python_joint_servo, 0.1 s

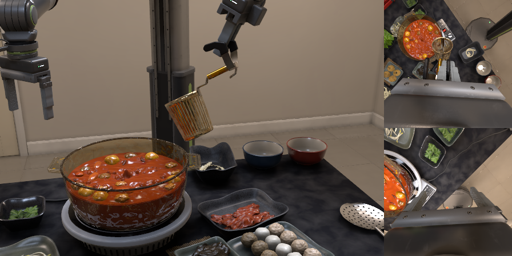R joints 68 -23 19 -1 -83 34, 602 113 227, 0 0 -100, 0 -100 0, 110. L joints -1 81 94 105 -82 -85, 413 502 368, 10 -42 -90, -99 -9 -7, 8. Torso joints 871. Camera 1238 960 546, -79 -51 -35, -54 84 -1
right.servo_j([1.180, -0.396, 0.332, -0.025, -1.441, 0.594])
right.gripper.move(0.110)
left.servo_j([-0.025, 1.416, 1.633, 1.840, -1.428, -1.477])
left.gripper.move(0.008)
torso.move(0.871)

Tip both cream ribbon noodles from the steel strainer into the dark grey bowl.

right.servo_j([1.176, -0.396, 0.339, -0.027, -1.446, 0.594])
left.servo_j([-0.049, 1.409, 1.590, 1.915, -1.356, -1.414])
left.gripper.move(0.000)
